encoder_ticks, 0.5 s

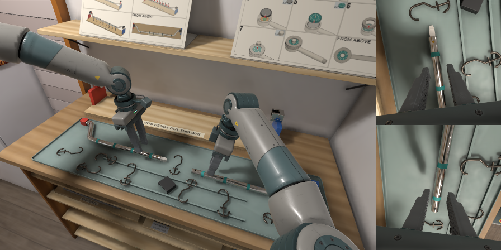R joints 87 45 -78 83 -85 94 122, 681 -305 67, -1 17 -99, -100 -9 0, 34. L joints 118 4 -132 79 -44 53 146, 670 -31 65, 1 -17 -98, -100 -9 0, 34. Torso joints 617. Base. Camera 237 -382 599, 73 28 -63, 39 -92 3
3040,2565,1157,2990,1080,3114,3440,34,3390,2094,542,2947,1552,2655,3704,34,617,0,0,2048

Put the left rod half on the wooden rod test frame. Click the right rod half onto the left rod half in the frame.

3039,2567,1156,2990,1080,3114,3439,34,3390,2092,542,2947,1552,2655,3705,34,617,0,0,2048
